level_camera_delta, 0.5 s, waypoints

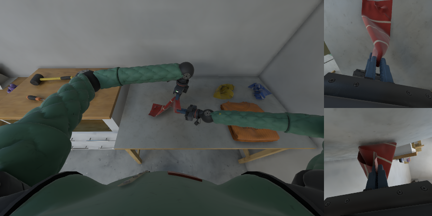R 122 654 468, -82 35 46, -49 0 -87, 3. L 104 540 494, -7 100 4, 47 0 88, 11. Base. Head 0 53. Camera 1553, 0 80 60, 100 0 0

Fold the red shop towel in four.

R506488506494482487498 L497493504500506494495 B500500500 E500500
